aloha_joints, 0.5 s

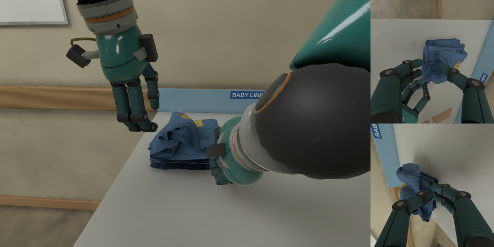R joints 111 32 -127 121 -156 67 139, 477 -66 874, 75 8 -66, -65 -9 -75, 0, tips 0 -7 144, 12 6 145, -12 7 146. L joints 103 52 -92 112 -106 61 78, 493 65 963, 39 -14 -91, 90 -14 40, 38, tips 0 28 145, 12 -27 146, -12 -28 146. Torso joints 482. Base. Head 0 24. Camera 201 0 1072, 91 0 -41, 0 -100 0
[1.794, 0.910, -1.613, 1.947, -1.853, 1.064, 1.363, 0.30, 0.000, 0.028, 0.145, 0.012, -0.027, 0.146, -0.012, -0.028, 0.146, 1.936, 0.551, -2.224, 2.116, -2.723, 1.178, 2.422, 0.00, 0.000, -0.007, 0.144, 0.012, 0.006, 0.145, -0.012, 0.007, 0.146, 0.482, 0.000, 0.000, 0.000, 0.001, 0.420]

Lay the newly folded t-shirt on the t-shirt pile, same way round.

[1.694, 0.911, -1.696, 2.158, -2.344, 1.096, 1.659, 0.31, 0.000, 0.029, 0.146, 0.012, -0.028, 0.147, -0.012, -0.028, 0.147, 1.934, 0.549, -2.224, 2.113, -2.722, 1.176, 2.422, 0.00, 0.000, 0.005, 0.138, 0.012, -0.002, 0.142, -0.012, -0.004, 0.141, 0.483, 0.000, 0.000, 0.000, 0.002, 0.420]
